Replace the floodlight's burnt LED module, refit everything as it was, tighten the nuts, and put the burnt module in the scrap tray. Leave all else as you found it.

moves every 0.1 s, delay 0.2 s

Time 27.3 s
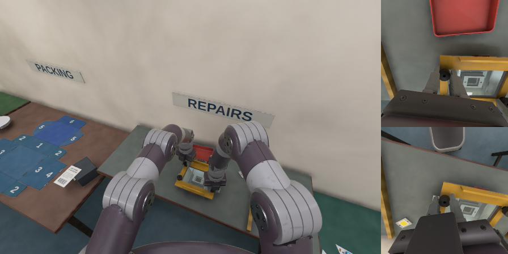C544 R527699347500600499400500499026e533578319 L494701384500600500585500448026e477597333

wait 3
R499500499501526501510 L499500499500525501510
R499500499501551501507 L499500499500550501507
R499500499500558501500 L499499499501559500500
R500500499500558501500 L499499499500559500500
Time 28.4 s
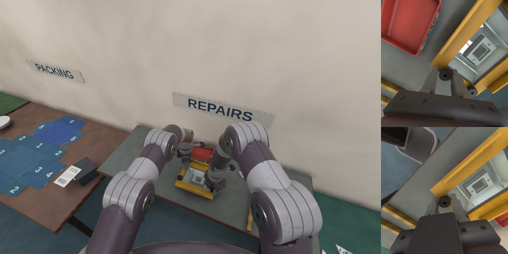C544 R527700347499600500440499580033e533578319 L494701384500600500508500400033e477598333

R500499499499558500500 L500499498500558500500
R499499499500558501500 L499499499500558500500
R499499499500558501500 L499499499500558501500
R500499499500558501500 L500499499500558501500
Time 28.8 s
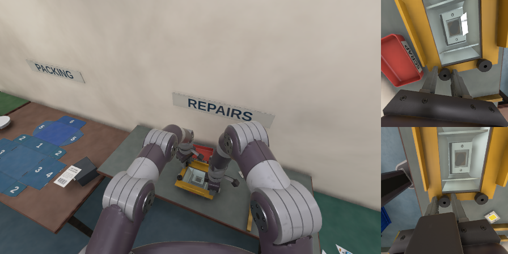C544 R527700347500600500537500593033e533578319 L494701384500600500420500440033e477597333

R500500499500559501500 L500499498499559501500
R500500499499559501500 L500499498499559501500
R500499499499558501500 L500499499500558500500
R500499499500558501500 L500499499500558500500
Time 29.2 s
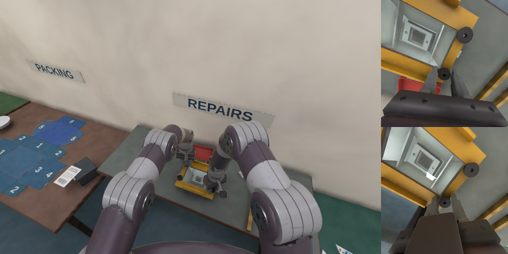C544 R527700347499600501592500540033e533578319 L494701384500600500401500514033e477598333

R500499498500558501500 L499499499500558500500
R500499498500559501500 L499499499500559501500
R499499499499559501500 L500499499500559501500
R499499499499558501500 L500499499500558500500
